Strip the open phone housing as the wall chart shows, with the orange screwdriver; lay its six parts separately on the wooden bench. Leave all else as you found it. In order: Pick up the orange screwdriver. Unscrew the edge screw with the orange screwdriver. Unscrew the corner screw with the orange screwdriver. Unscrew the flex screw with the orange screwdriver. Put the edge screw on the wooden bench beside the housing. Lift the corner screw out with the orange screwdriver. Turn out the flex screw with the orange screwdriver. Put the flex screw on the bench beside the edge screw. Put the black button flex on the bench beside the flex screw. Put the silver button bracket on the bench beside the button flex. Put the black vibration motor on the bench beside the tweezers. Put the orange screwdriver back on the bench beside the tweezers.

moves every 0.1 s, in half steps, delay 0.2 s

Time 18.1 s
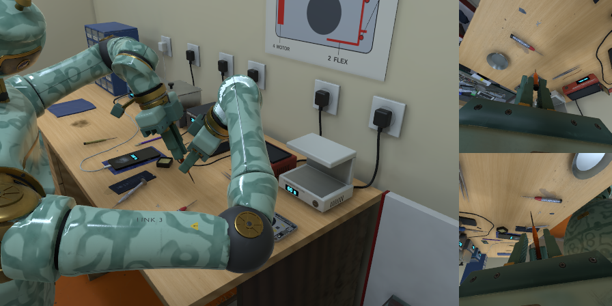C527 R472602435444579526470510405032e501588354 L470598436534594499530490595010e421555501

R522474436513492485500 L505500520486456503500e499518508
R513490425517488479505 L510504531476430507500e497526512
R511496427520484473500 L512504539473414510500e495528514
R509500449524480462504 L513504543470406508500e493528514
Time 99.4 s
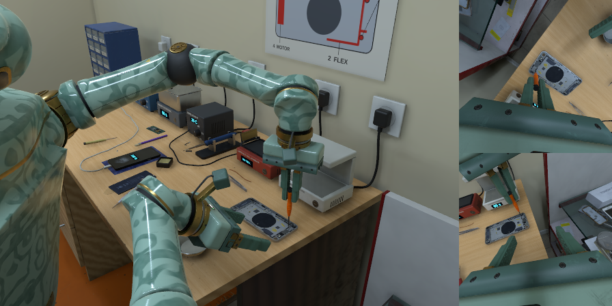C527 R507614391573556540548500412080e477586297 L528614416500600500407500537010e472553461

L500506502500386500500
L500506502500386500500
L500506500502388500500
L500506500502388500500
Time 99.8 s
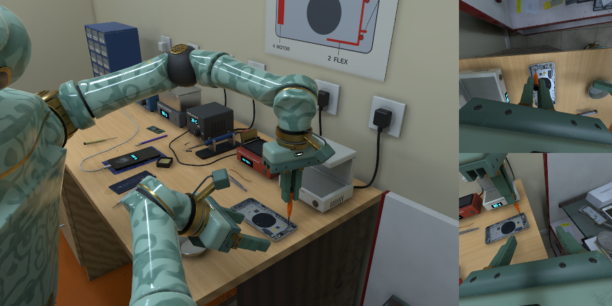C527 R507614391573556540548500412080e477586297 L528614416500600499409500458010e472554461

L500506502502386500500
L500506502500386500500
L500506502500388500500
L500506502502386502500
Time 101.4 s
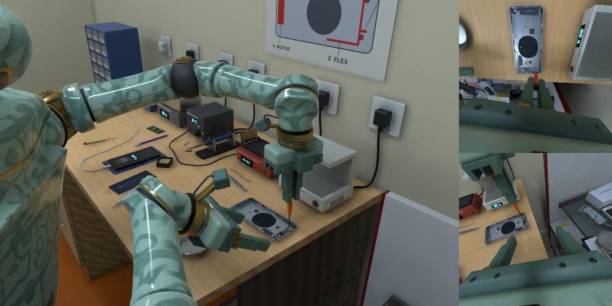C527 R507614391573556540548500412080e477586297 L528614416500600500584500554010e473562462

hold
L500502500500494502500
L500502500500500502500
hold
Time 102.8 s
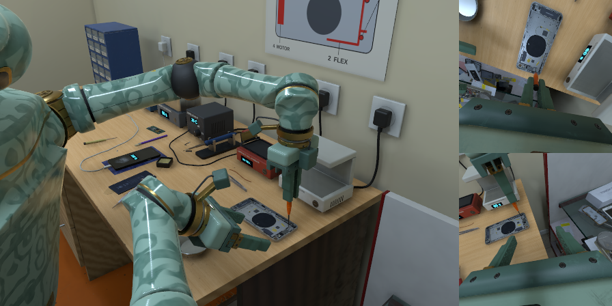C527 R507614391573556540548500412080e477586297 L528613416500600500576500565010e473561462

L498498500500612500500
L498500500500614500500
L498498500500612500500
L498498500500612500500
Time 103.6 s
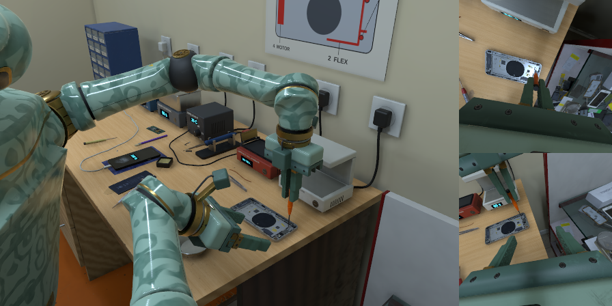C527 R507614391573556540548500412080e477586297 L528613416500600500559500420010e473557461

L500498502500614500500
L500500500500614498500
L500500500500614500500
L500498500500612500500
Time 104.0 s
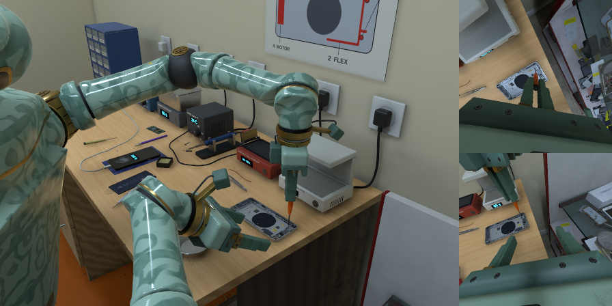C527 R507614391573556540548500412080e477586297 L528613416500600500482500402010e472555461

L500498500500612500500
L498500500500612500500
L500498500500614500500
L500498500500614500500
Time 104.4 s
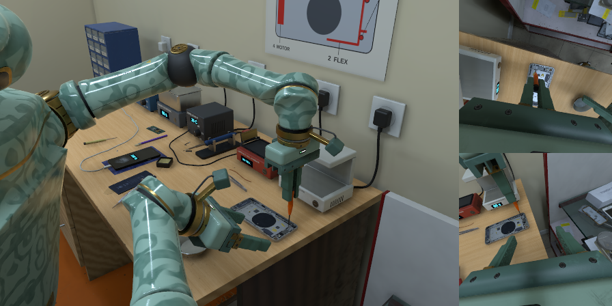C527 R507614391573556540548500412080e477586297 L528613416500600500416500445010e472554461

L500498502500614500500
L500500500500612500500
L500500500500612500500
L500500500500612500500
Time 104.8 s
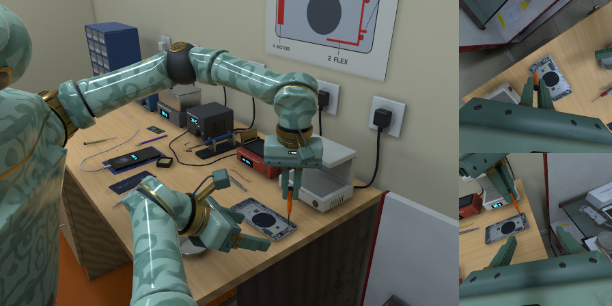C527 R507614391573556540548500412080e477586297 L528613416500600500403500525010e472553461

L500500500500608500500
L500498500500594500500
L500498500500574500500
L500498500500542500500
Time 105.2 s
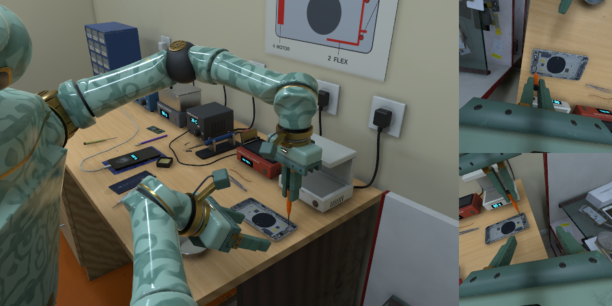C527 R507614391573556540548500412080e477586297 L528613416500600500451500587010e472552460

hold
L500500500500502500500
hold
hold
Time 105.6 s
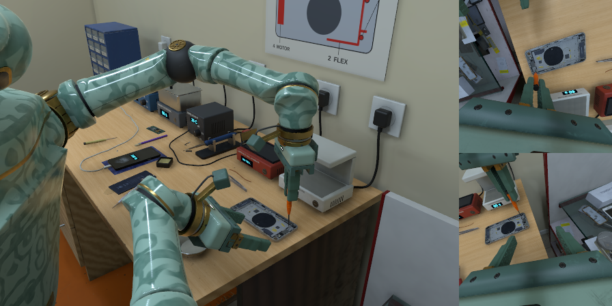C527 R507614391573556540548500412080e477586297 L528613416500600499483501599010e472551460

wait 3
L498502498
L498502498500476500500
L498504500500432500500
L500504500500400500500
L500504500500388500500
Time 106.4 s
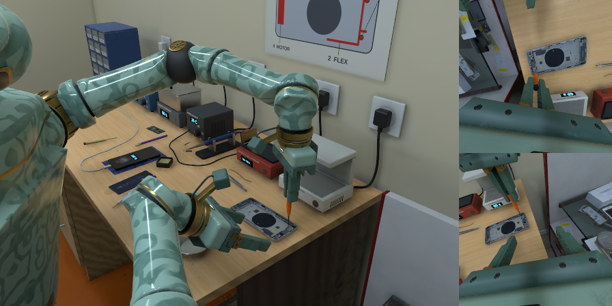C527 R507614391573556540548500412080e477586297 L528613416500600500471500596010e472552460

L498504500500386500500
L498504500500388500500
L498506500500390500500
L498508500500388502500
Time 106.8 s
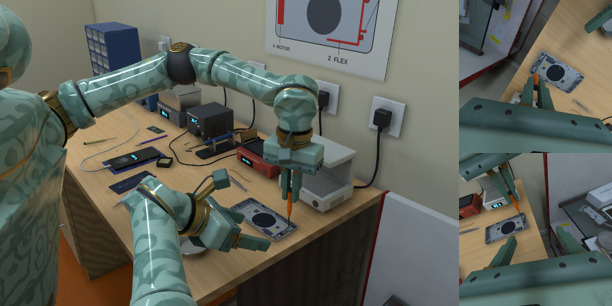C527 R507614391573556540548500412080e477586297 L528614416500600500411500546010e472553460

L498506500500386502500
L498506500500386500500
L498506500500388500500
L498506500500386500500
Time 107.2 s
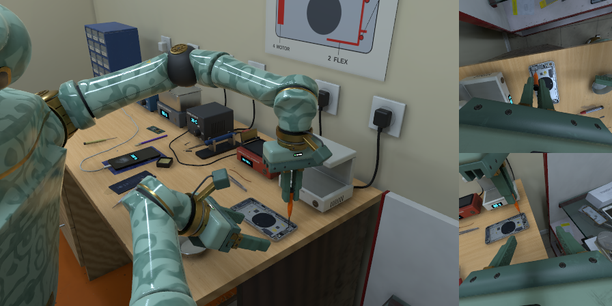C527 R507614391573556540548500412080e477586297 L528614416500600500406500467010e472554461

L500506500500388502500
L500506500500386502500
L498506500500388500500
L498506500500386500500
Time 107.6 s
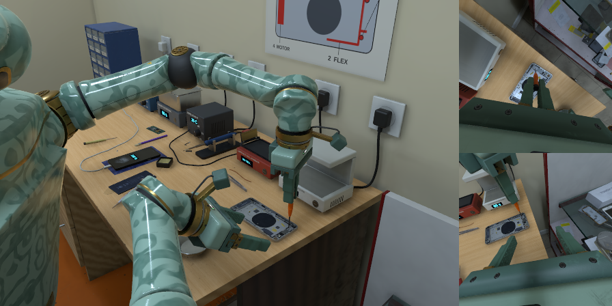C527 R507614391573556540548500412080e477586297 L528614415500600500460500409010e472555461

L500506502500388502500
L500506500500386502500
L500504500500386502500
L498504500500388500500
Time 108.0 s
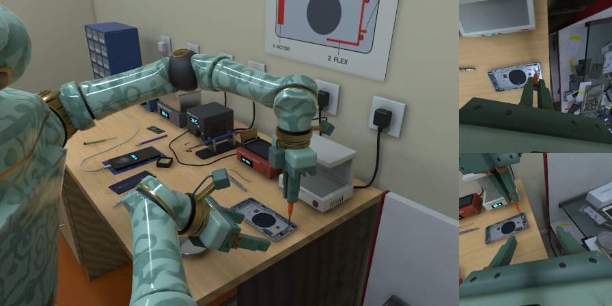C527 R507614391573556540548500412080e477586297 L528614415500600500539500408010e473557462

L500504502500388500500
L500504502500386502500
L500504502500386502500
L500502500500388500500
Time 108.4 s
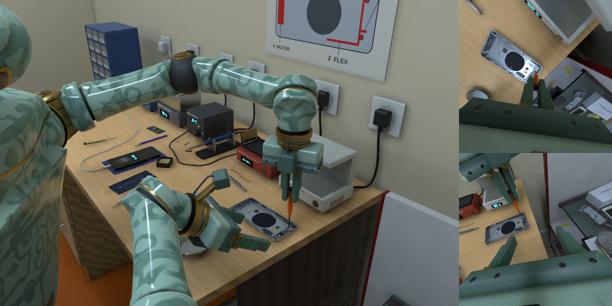C527 R507614391573556540548500412080e477586297 L528614415501600500594499465010e473559462

L498502500500388500500
L500502500500386500500
L500502502500396502500
L500504502498416502500
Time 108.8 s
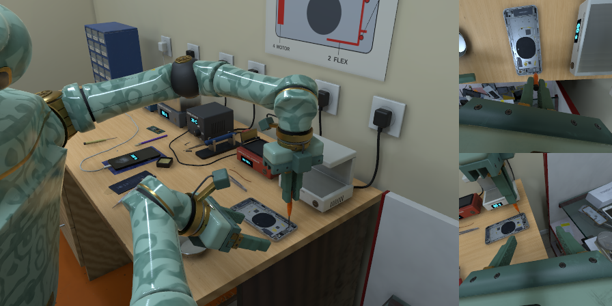C527 R507614391573556540548500412080e477586297 L528614416501600500589500545010e473561462

L498502500500442500500
L498502500500472500500
hold
hold
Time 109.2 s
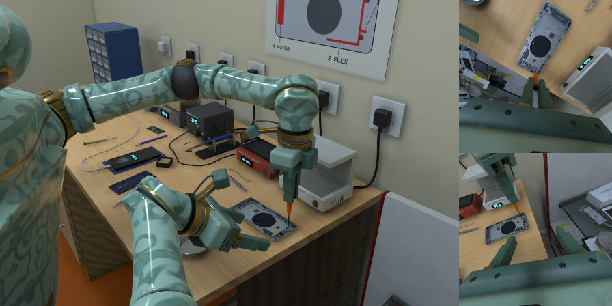C527 R507614391573556540548500412080e477586297 L528614416500600500553500585010e474563462

hold
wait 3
L500492500
L500486500
hold
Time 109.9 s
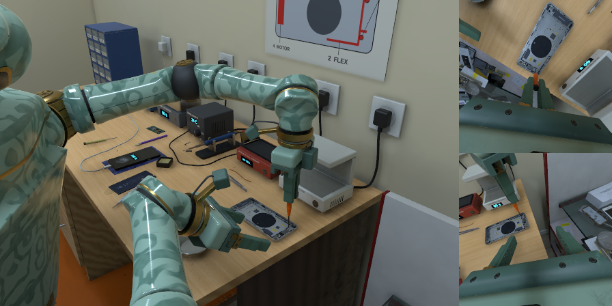C527 R507614391573556540548500412080e477586297 L528614416500600500552500585010e474563462

L498496500500508500500
L498498500500546500500
L500498500500588500500
L500498498500610500500
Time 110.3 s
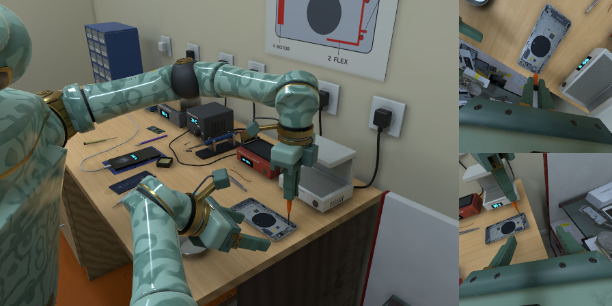C527 R507614391573556540548500412080e477586297 L528612416500600500557501582010e474562462

L500498498500612498500
L498500500500612498500
L498498502500612500500
L498498502500614500500
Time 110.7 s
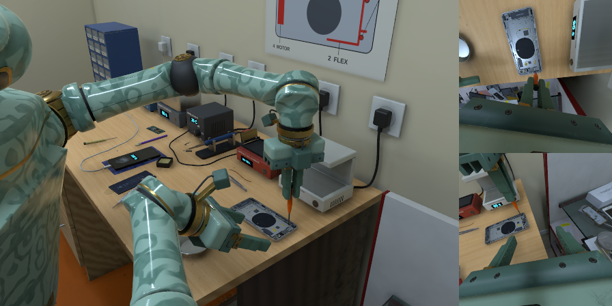C527 R507614391573556540548500412080e477586297 L528612415500600500598500519010e473560462

L500498502500614500500
L500500504500612500500
L500498502500612500500
L500498502500612498500
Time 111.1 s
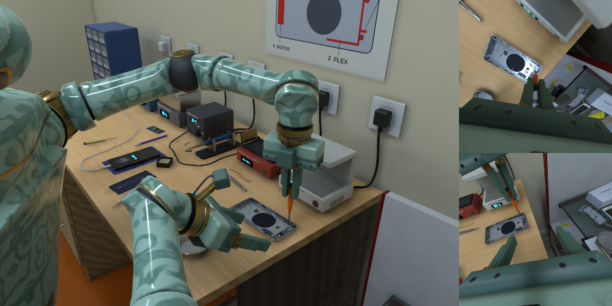C527 R507614391573556540548500412080e477586297 L528612416499600500581500441010e473557462

L500498502500614498500
L502500504500612500500
L502502504500612500500
L500502504500614500500
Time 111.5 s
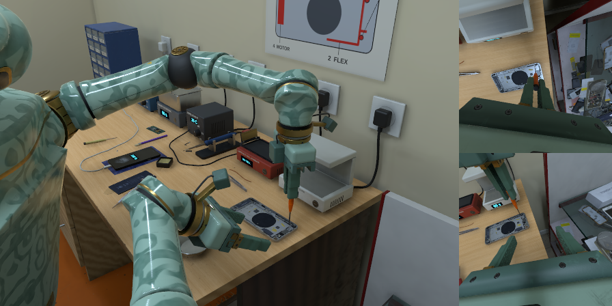C527 R507614391573556540548500412080e477586297 L528612417500600500512500401010e472555462

L500502504500614500500
L500502502500614500500
L502504502500612500500
L502504502500614500500
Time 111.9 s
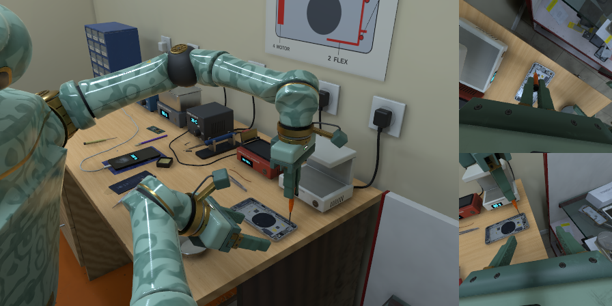C527 R507614391573556540548500412080e477586297 L529612417500600500436500423010e472554461

L502502502500612500500
L500500502500614500500
L500500500500614500500
L500500500500614500500
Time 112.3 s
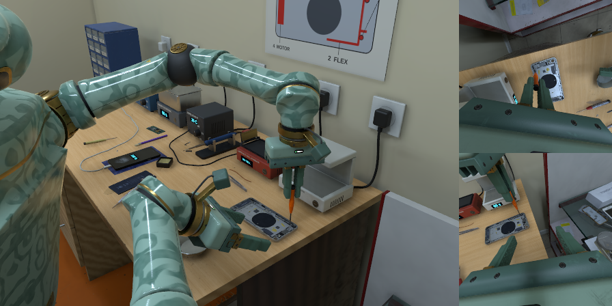C527 R507614391573556540548500412080e477586297 L529613418500600500400500494010e472553461

L500500500500612500500
L500498500500612500500
L500498500500610500500
L500500498500594500500
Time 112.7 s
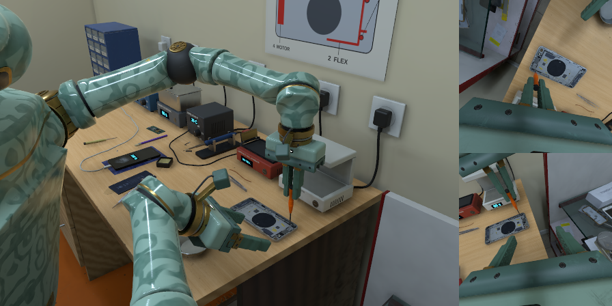C527 R507614391573556540548500412080e477586297 L529613418500600500428500569010e472553461

L500500500500574500500
L500498500500542500500
hold
hold
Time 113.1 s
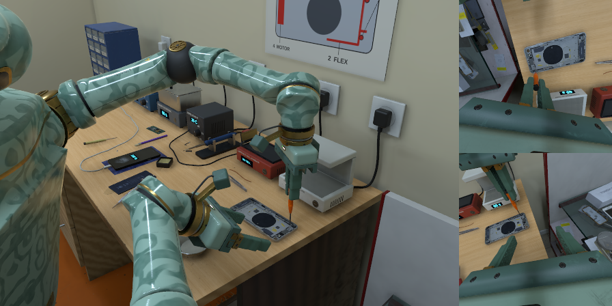C527 R507614391573556540548500412080e477586297 L529613418500600500481500598010e472552460

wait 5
L500502500
L500504500500476500500
L498504502500432500500
L498504502500400500500
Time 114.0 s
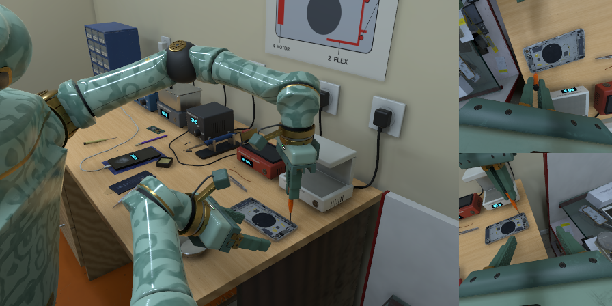C527 R507614391573556540548500412080e477586297 L530613418500600500484500599010e472552460

L498504502500390500500
L498504500500386500500
L498506500500386500500
L498508500500386500500
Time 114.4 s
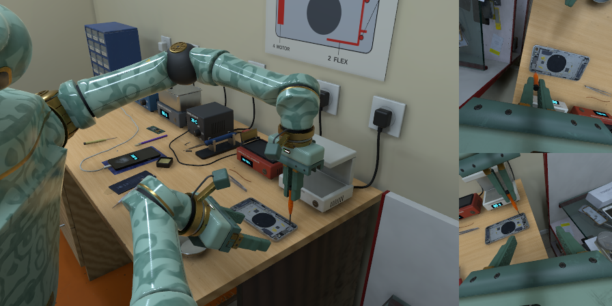C527 R507614391573556540548500412080e477586297 L529614418500600500429500571010e472553461

L498508500500386500500
L498506500500388500500
L500506500500388500500
L500506500500388500500
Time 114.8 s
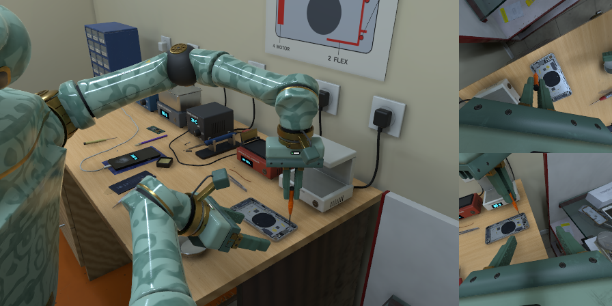C527 R507614391573556540548500412080e477586297 L529614418500600500400500496010e472554461

L500506500500386500500
L500506500500386500500
L500506500500388500500
L500506500502388500500
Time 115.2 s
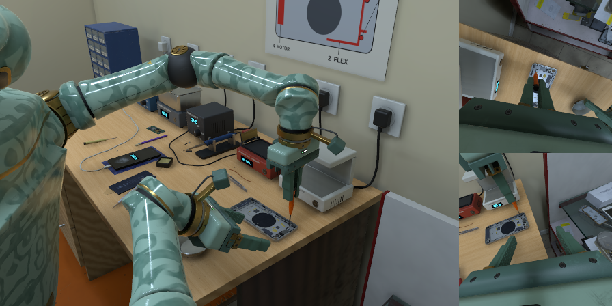C527 R507614391573556540548500412080e477586297 L529614417500600500435500424010e472555462

L500506502502386500500
L500504502500386500500
L500504502500386500500
L500504500502386502500
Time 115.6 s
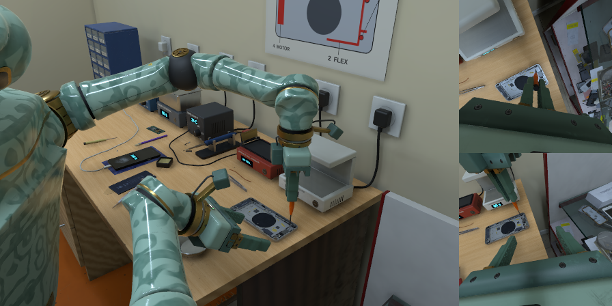C527 R507614391573556540548500412080e477586297 L529614417500600500511500401010e472557462

L500506500502386502500
L500504500500388502500
L500504502500388500500
L500504502500386502500
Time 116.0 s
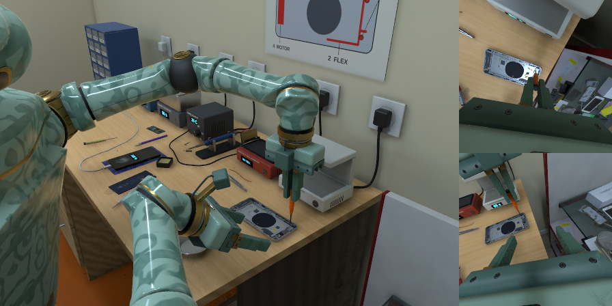C527 R507614391573556540548500412080e477586297 L529614417500600500580500440010e473558462

L500504500500386502500
L500502500500386502500
L500502502500386500500
L500502502500396500500
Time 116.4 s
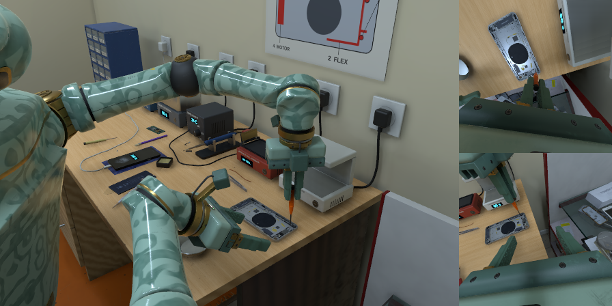C527 R507614391573556540548500412080e477586297 L529614417500600500598500517010e473561462

L500502502500414500500
L500502500500440500500
L498504500500472500500
hold
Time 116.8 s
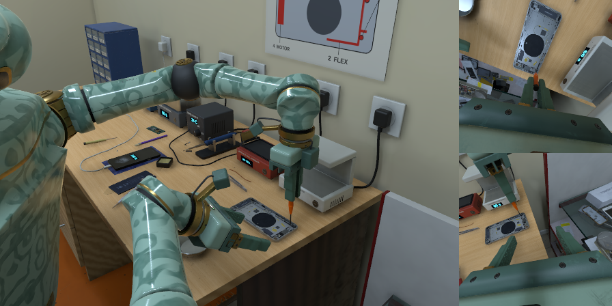C527 R507614391573556540548500412080e477586297 L530614417500600500561500579010e474563463

L500502500
hold
hold
hold
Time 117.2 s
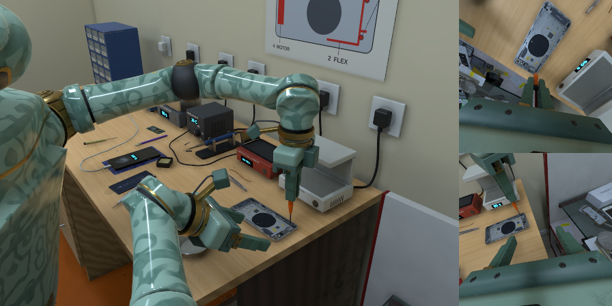C527 R507614391573556540548500412080e477586297 L530614418500600500550500586010e474563463

hold
L500496500500500500500
L498494500500508500500
L498494498500546500500
L498498498500588500500
L500500500500610500500
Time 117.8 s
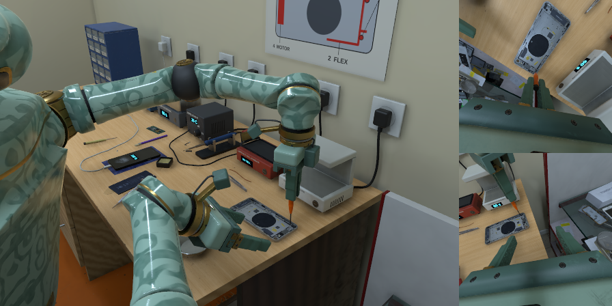C527 R507614391573556540548500412080e477586297 L530614418500600500552500586010e474563463

L500500500500612500500
L500498500500612500500
L498498500500614500500
L498500500500614500500
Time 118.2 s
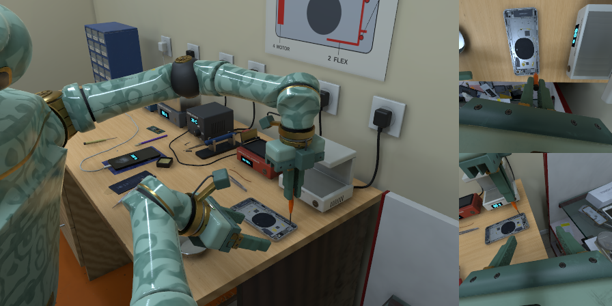C527 R507614391573556540548500412080e477586297 L529613417500600500595500531010e473561462

L498498500500612500500
L498498500500612500500
L498498500500614500500
L500500502500612498500
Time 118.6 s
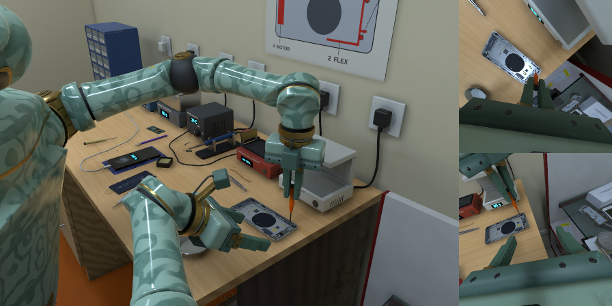C527 R507614391573556540548500412080e477586297 L529613417499600500588500452010e473558462

L500498500500612498500
L498500502500612500500
L498500500500614500500
L500498500500612500500
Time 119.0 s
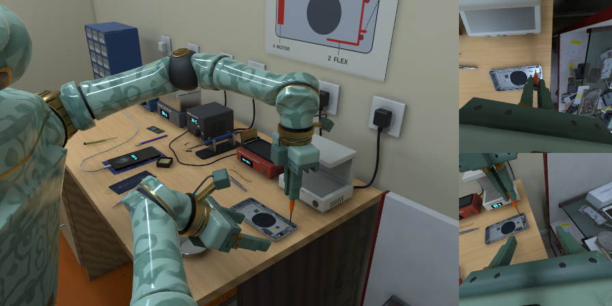C527 R507614391573556540548500412080e477586297 L529613417500600500525500403010e472556462

L500498502500612500500
L500498500500612500500
L500500500500614500500
L500500500500612500500
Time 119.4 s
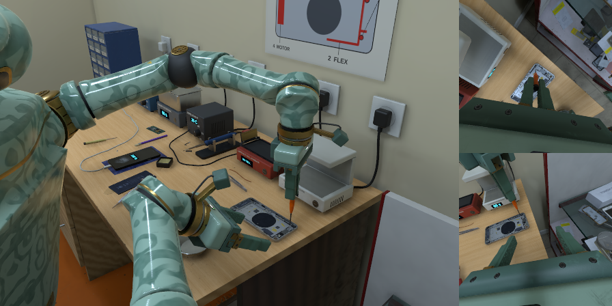C527 R507614391573556540548500412080e477586297 L529613418500600500447500415010e472555462

L500498500500612500500
L500498502500614500500
L500498502500614500500
L500500500500614500500
